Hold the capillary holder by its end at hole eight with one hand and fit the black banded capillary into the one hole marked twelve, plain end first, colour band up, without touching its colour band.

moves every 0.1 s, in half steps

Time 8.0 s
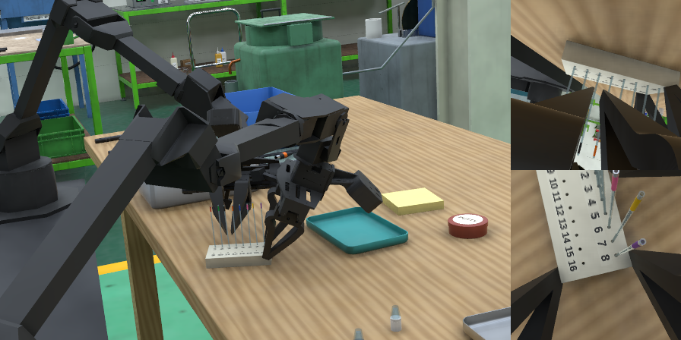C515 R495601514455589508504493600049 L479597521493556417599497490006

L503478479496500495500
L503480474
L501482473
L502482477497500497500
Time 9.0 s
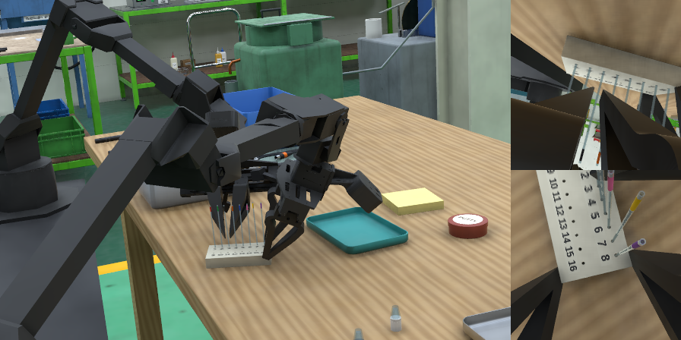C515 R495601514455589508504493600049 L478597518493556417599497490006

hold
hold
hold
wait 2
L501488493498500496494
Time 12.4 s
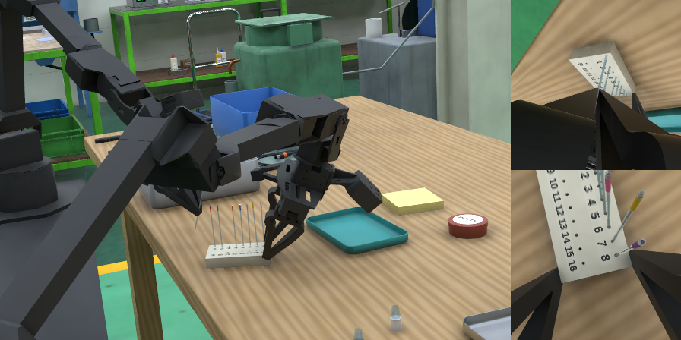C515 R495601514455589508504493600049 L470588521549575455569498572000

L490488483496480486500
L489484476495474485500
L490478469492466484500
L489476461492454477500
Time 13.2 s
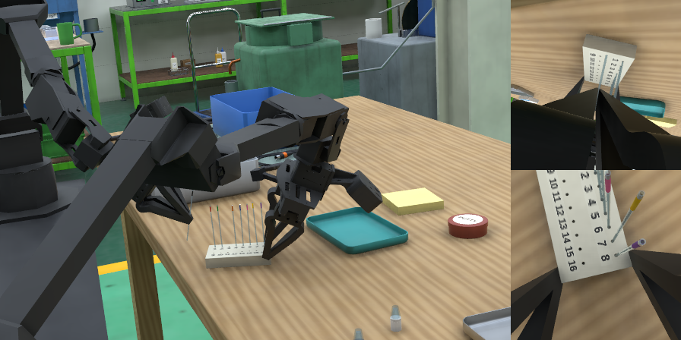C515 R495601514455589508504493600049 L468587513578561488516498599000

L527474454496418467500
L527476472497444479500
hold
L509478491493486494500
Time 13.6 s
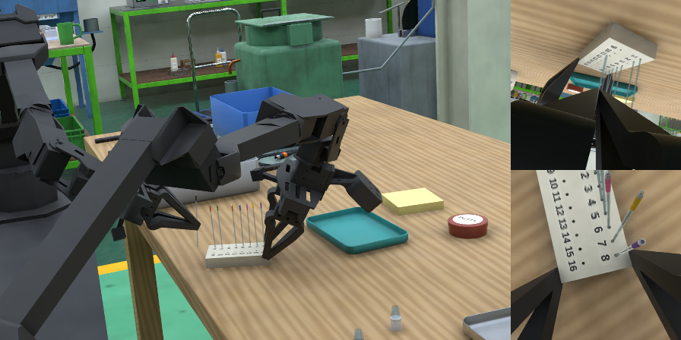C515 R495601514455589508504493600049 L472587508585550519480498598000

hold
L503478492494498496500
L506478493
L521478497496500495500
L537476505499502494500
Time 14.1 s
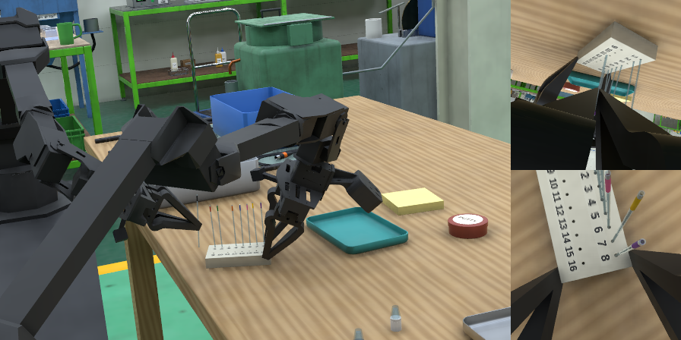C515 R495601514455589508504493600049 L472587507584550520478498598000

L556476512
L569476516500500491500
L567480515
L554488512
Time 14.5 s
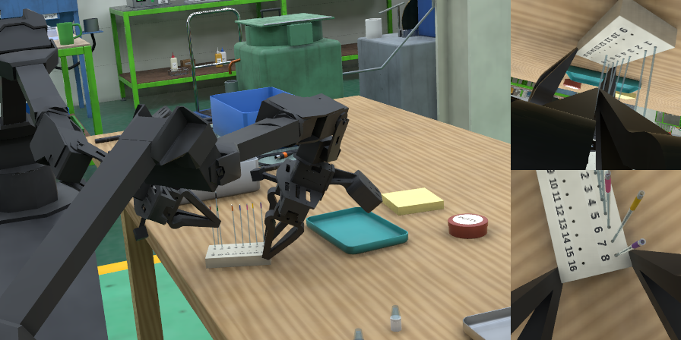C515 R495601514455589508504493600049 L480587510585548520478497598000

L535496508
L519500509498500496500
L512502508
L508502507
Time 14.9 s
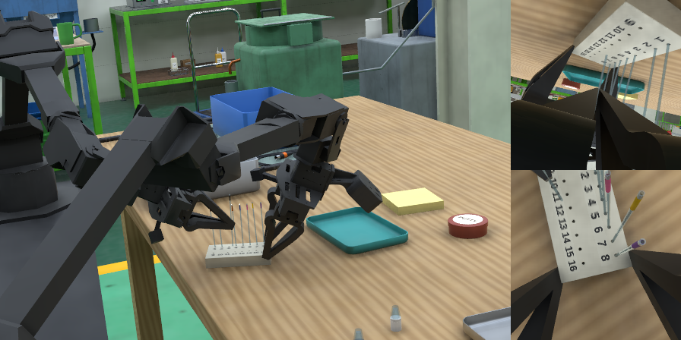C515 R495601514455589508504493600049 L483589511586547520479497598000

L510498507
hold
hold
hold
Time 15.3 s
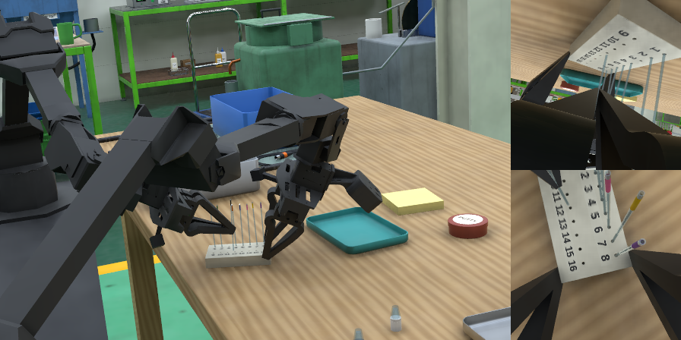C515 R495600514455589508504493600049 L483591512586547520479496598000

L508486503
hold
hold
hold
L511486504
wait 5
L508488503
L507490501
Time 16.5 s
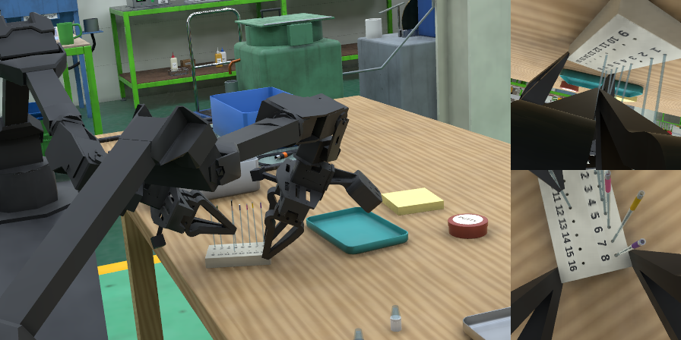C515 R495600514455589508504493600049 L483591512586547520479496598000

L508494503
L508494503
hold
hold
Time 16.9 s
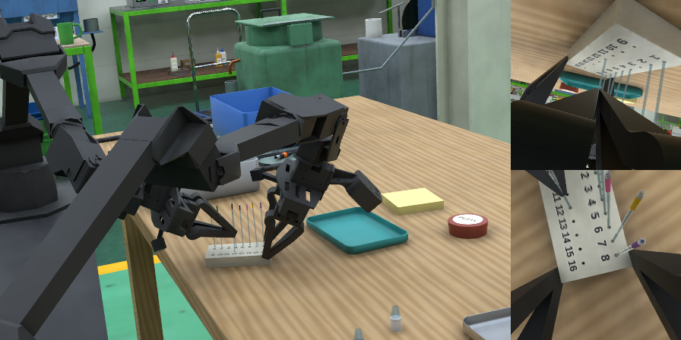C515 R495600514455589508504493600049 L483592512586547520479496598000

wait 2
L508490503
L508494503497498499500
L508496503
L508496503
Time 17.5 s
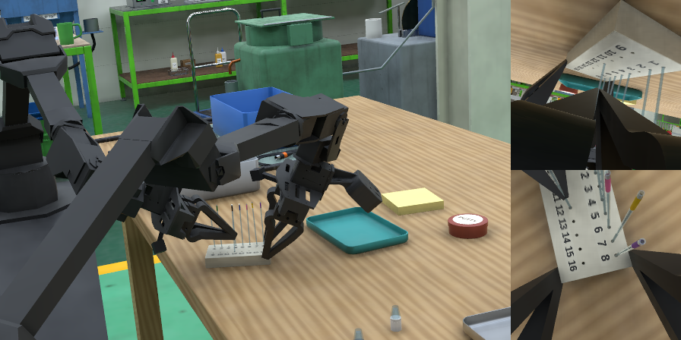C515 R495600514455589508504493600049 L483593512586548521479496598000

L508496503
L508496503
hold
L508494503497500497500
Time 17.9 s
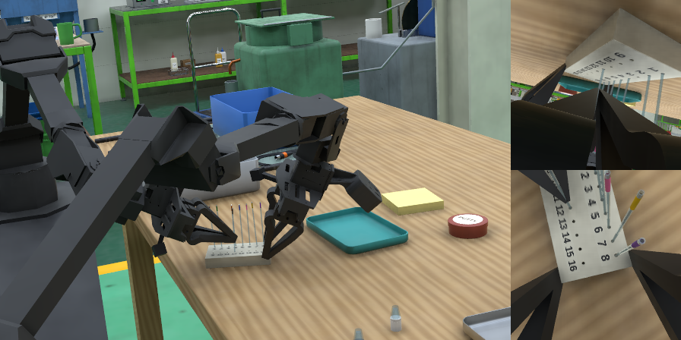C515 R495600514455589508504493600049 L483594512586548521479496598000

hold
hold
hold
L506492504497498499510
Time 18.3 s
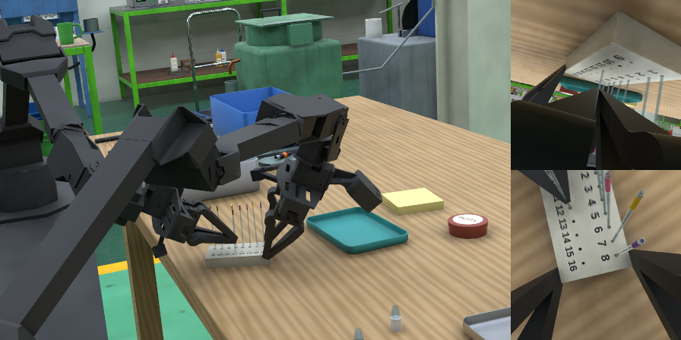C515 R495600514455589508504493600049 L483594512586547520479496598000

L506490504497498499507
hold
hold
hold
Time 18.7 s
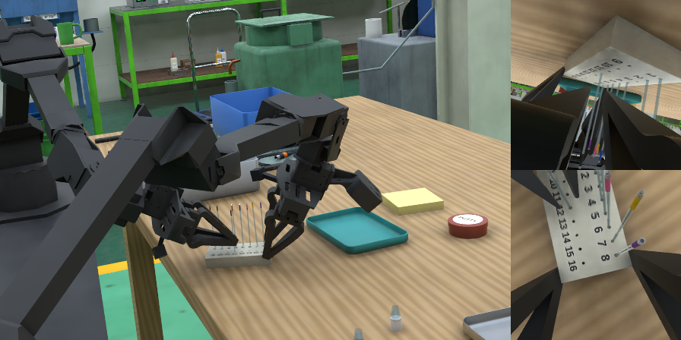C515 R495600514455589508504493600049 L483595512586548520479496598010

hold
hold
hold
L506484504
L499470498494500496500
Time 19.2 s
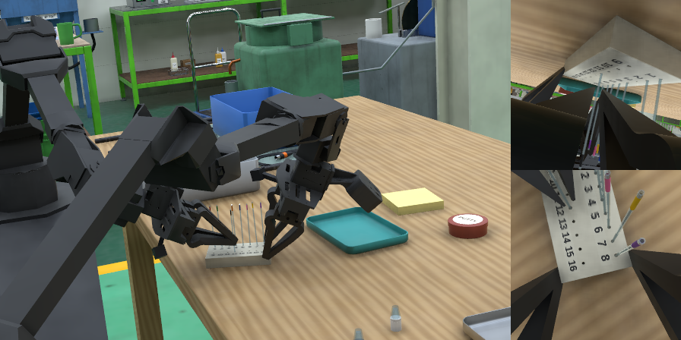C515 R495600514455589508504493600049 L483595512586548520479496598005

R498458510509498496517 L490456493493500494500
L476448487491500495500
R498454510 L462436480
R488432512506498495500 L442420474491502495500
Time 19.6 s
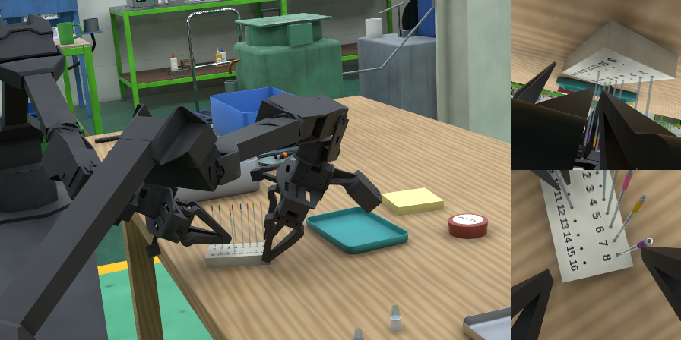C515 R495601514455589508504493600066 L480593512585548521478496598005

R475404514505500491500 L425406471
R466380511502506481500 L414386476494502496500
R460364510500512471500 L408372487494502496540
R456364500498522461500 L412372501
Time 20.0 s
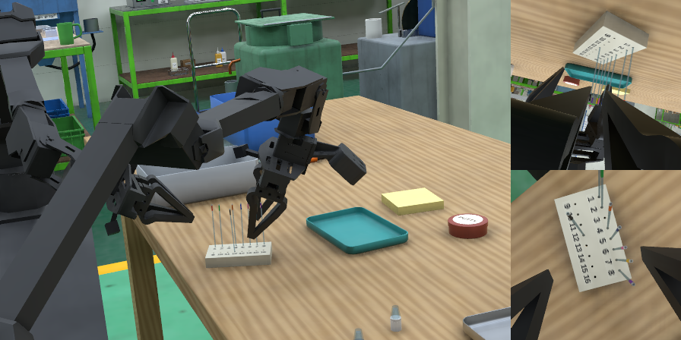C515 R490589515462592506509497600066 L468582509586547520479496598026

R459376492493530452500 L424384513
R463382486493536446500 L449412515
R469388481495534447500 L472438511
R483392473499524459500 L489456505
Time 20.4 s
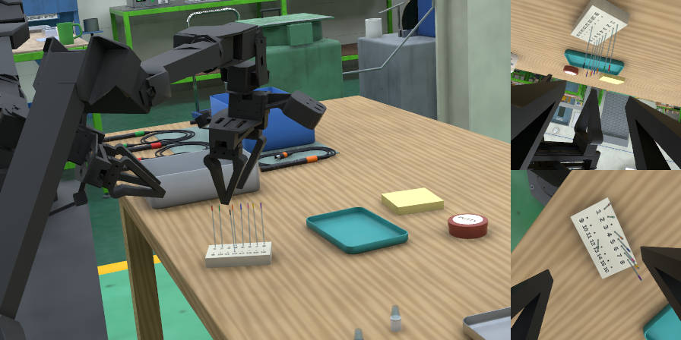C515 R484577512487599503528501596066 L460573511586547520479497598045

R501394464
R512412468 L496464500495502498500
R513434476
hold
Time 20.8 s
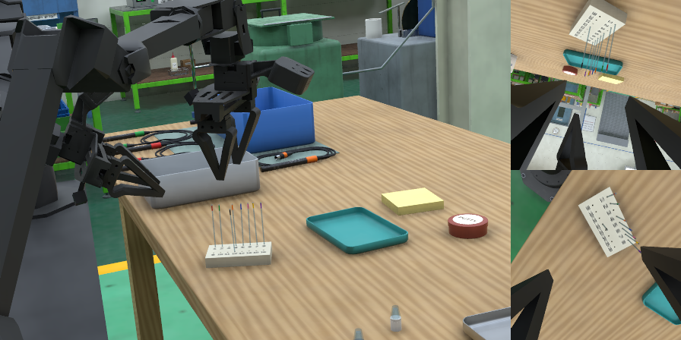C515 R485570508494600502531500595066 L460573511586548520479497598045

hold
hold
hold
hold
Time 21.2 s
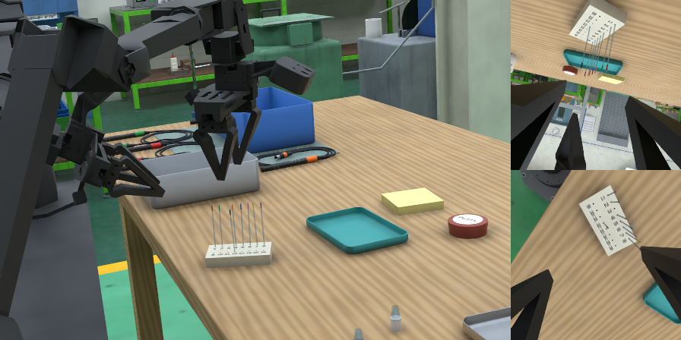C515 R485570508494600502531500595066 L460573511586548520479497598045

hold
hold
hold
hold
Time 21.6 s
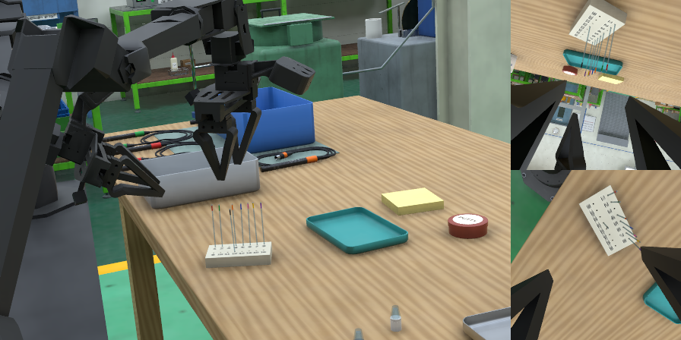C515 R485570508494600502531500595066 L460573511586548520479497598045

done
